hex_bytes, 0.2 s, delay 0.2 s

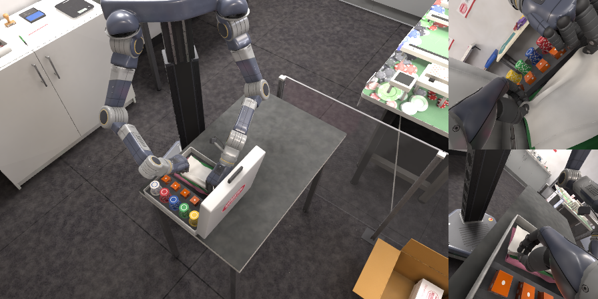R -217 1237 815, 5 100 7, 65 -8 76, 0, tips 16 46 122, 23 58 124, 5 56 124, -10 43 56, -22 42 51. L -61 1235 714, -1 98 -22, 66 17 73, 0, tips 17 -44 122, 24 -57 125, 5 -55 124, -10 -43 56, -22 -42 51. Base. Camera 1284, -2 80 60, 100 2 0

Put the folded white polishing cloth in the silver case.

7FD8077FE800800800FFF8008008008008008008008008008008008008008008008097FE808800800800FFF800800800800800800800800800800800800800800800800800800
